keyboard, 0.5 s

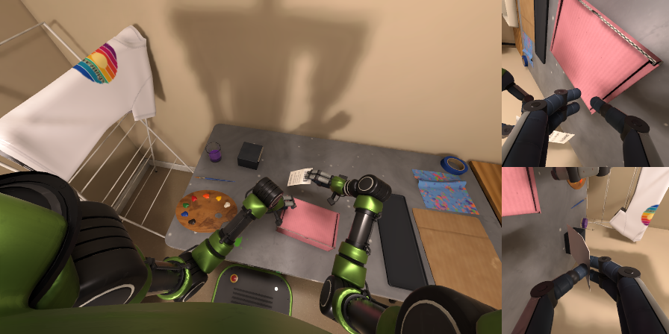R 247 678 403, -78 30 55, -38 -92 -3, 0, tips 0 -4 143, 12 8 147, -12 8 146. L 154 744 301, 68 71 21, -70 70 -11, 13, tips 0 16 146, 12 -15 146, -12 -15 146. Base. Camera 1636, 0 83 55, 100 0 0

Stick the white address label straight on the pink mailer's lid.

R> d10 f23 s119 k5 e4 j1 L> x1
